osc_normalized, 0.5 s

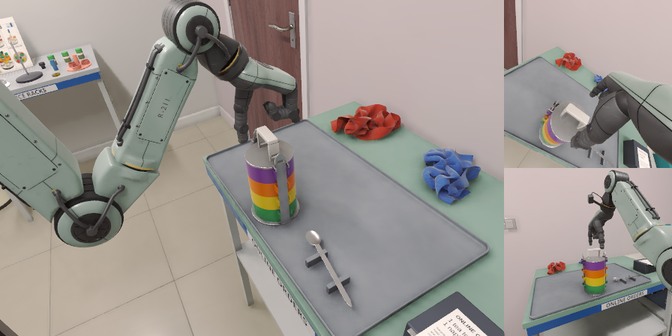R 526 -93 251, 1 3 -100, 96 -27 0, 70, tips 20 -3 149, 20 120 149, 8 52 89, -13 49 80. Base. Camera 129 -539 604, 48 63 -61, 73 -67 -12

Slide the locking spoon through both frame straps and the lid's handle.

[-0.133, -0.566, -0.383, -0.029, 0.002, -0.197, 0.27, 0.008, 0.100, -0.063, 0.001, -0.108, -0.022, 0.000, 0.000, 0.000, 0.000, 0.000, 0.000, 0.000, 0.000, 0.000]
